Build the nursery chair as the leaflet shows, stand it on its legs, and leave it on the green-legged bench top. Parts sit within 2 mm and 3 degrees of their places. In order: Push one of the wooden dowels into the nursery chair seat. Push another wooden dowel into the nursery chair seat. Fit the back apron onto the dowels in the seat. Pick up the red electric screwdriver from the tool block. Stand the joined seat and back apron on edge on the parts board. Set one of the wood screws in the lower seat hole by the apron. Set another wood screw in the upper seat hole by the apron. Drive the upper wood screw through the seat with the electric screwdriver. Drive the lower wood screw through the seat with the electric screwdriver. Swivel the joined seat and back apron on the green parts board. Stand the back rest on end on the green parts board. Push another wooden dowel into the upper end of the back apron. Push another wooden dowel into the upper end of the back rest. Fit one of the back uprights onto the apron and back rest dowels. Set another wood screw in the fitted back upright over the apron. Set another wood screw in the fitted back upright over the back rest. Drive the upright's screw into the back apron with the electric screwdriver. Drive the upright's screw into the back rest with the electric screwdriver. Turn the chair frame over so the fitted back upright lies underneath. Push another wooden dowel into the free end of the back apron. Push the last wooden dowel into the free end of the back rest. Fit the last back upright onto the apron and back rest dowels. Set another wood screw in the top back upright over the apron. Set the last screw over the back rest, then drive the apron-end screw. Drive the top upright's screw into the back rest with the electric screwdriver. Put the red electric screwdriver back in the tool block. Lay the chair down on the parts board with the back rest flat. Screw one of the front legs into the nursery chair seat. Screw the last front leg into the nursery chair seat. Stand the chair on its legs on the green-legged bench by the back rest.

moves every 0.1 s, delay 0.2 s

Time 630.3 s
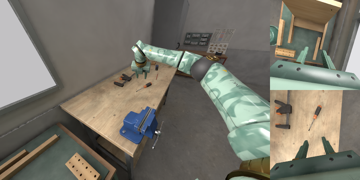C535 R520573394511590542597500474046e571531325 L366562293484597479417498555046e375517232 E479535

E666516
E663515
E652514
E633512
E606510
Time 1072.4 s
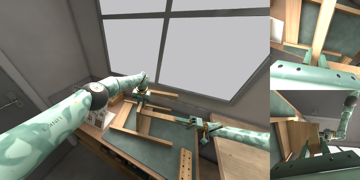C536 R558620333404500527488409461032e622568268 L509619364501600503596500472020e466548307 E503536

R500500500557500482500
R500500500557500482500e501505495
R500500500556500482500
R500500500556500482500
R500500499556500483500
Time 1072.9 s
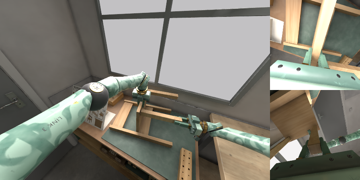C536 R558619333404500527473492404032e622573264 L509619364501600503596500472020e466548307 E503536

R500500500557500482500
R500500500557500482500
R500500499556500483500
R500500499556500483500e500505495
R500500500556500483500
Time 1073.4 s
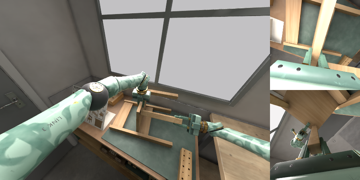C536 R558619334404500527486584447032e622577261 L509618364501600503596500472020e466548307 E503536

R500500500557500483500
R499500499557500483500
R499500499556500483500
R499501499552500484528
R499501499534500490500
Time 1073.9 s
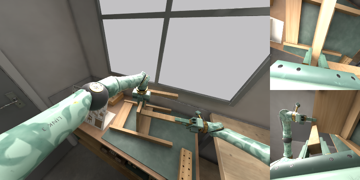C536 R558619334404501527514588545032e621581258 L509618364501600503596500472020e466547307 E503536

R500500500
R501499501502500499500
hold
R500500500
hold
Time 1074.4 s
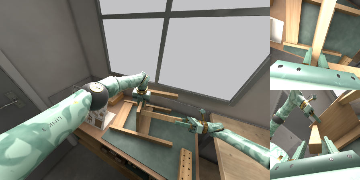C536 R558619333404501527524552582060e620584256 L509618364501600503596500472020e466548307 E503536

hold
R500500500477500507500
R500500500454500514500e503491507
R500500501444500517500
R501499501444500517500
R500499500443500517500
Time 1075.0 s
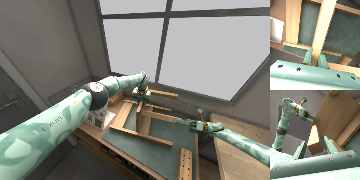C536 R558619333404501527516583553060e621582257 L509618364501600503596500472020e466547307 E503536

R500500500443500516500
R500500500443500516500
R501500501444500517500
R501500501444500517500e501490508
R500500500443500517500
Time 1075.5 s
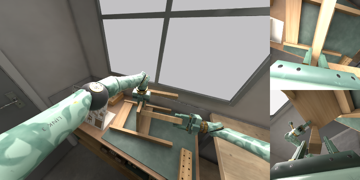C536 R558619333404501527489588455060e622578260 L509618364501600503596500472020e466547307 E503536

R500499500443500517500
R500500500443500517500
R500500501444500517500
R500500501444500516500
R500499500443500517500e500489508
